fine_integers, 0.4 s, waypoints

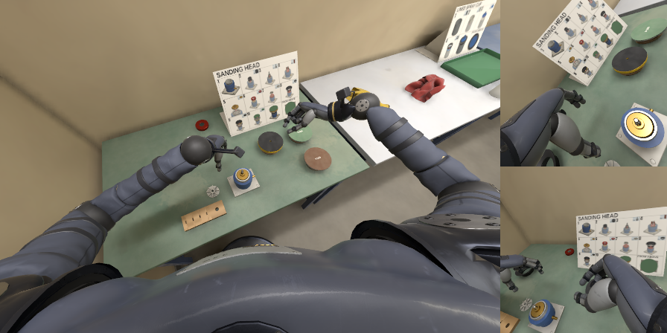R 500 -202 242, -19 71 -68, 97 26 0, 5, tips 16 33 125, 16 62 125, 7 44 75, -10 40 66, -21 39 60. L 466 51 156, 0 0 -100, -98 21 0, 83, tips 15 2 125, 24 -96 126, 7 -96 126, -10 -40 66, -21 -39 60. Base. Camera 115 -9 690, 48 -7 -87, -14 -99 0
49999,-20222,24248,-14726,-19111,-6384,509,1559,3252,12474,1561,6150,12540,659,4372,7452,-965,4010,6577,-2126,3937,5973,46624,5056,15617,-19797,24379,-61,8345,1480,214,12489,2373,-9642,12552,652,-9620,12578,-997,-4016,6576,-2109,-3943,5968,0,0,0

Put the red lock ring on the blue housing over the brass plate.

49976,-20260,24246,-14727,-19111,-6381,524,1561,3234,12477,1569,6162,12593,656,4372,7462,-1001,4089,6524,-2106,3940,5981,54875,18145,16642,-22707,21738,-3,8574,1487,334,12484,2359,-9749,12543,647,-9758,12569,-1000,-4019,6592,-2151,-3936,5904,2,-1,-3
